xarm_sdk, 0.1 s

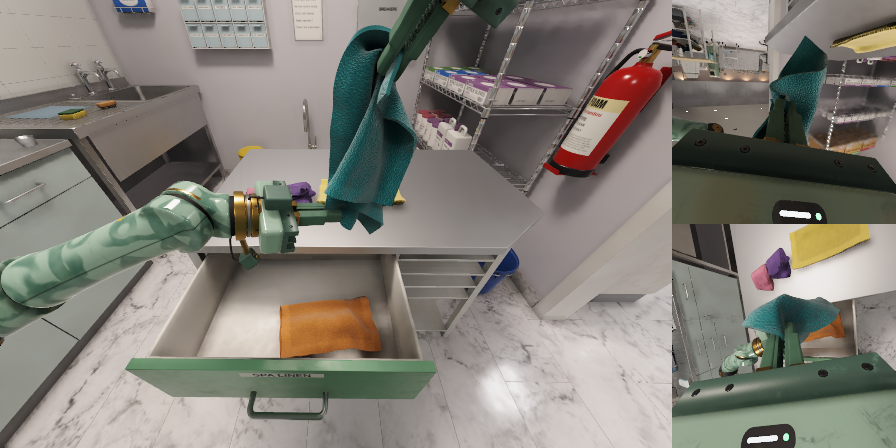R 534 -63 1199, 42 40 -82, 7 -91 -41, 5. L 527 5 993, 34 -91 -23, 94 31 17, 3. Base. Head 0 40. Camera 226 0 1222, 77 0 -64, 0 -100 0
right.set_servo_cartesian([534.5, -63.5, 1198.7, -153.4, -24.3, -7.4])
right.set_gripper_position(38)
left.set_servo_cartesian([526.8, 5.3, 992.8, 144.5, 73.5, 74.0])
left.set_gripper_position(23)
base.move(0.0, 0.0, 0.0)
head.move(0.0, 39.9)

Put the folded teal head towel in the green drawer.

right.set_servo_cartesian([535.5, -70.7, 1195.1, -153.4, -24.2, -4.4])
right.set_gripper_position(30)
left.set_servo_cartesian([526.7, 16.3, 1012.5, 129.1, 66.0, 56.0])
left.set_gripper_position(7)
base.move(0.2, 0.0, 0.0)
